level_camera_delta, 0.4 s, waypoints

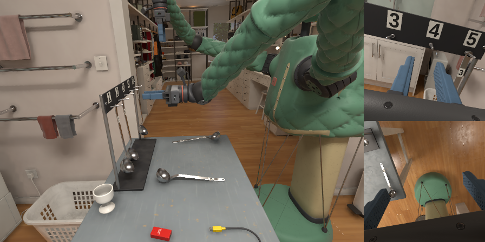R -95 -40 1063, 0 100 0, 1 0 100, 110. L -138 163 721, -100 0 -1, -1 0 100, 31. Camera 405, -1 35 94, 100 4 0

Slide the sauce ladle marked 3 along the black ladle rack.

R499500498500500500500 L497498572500500500500
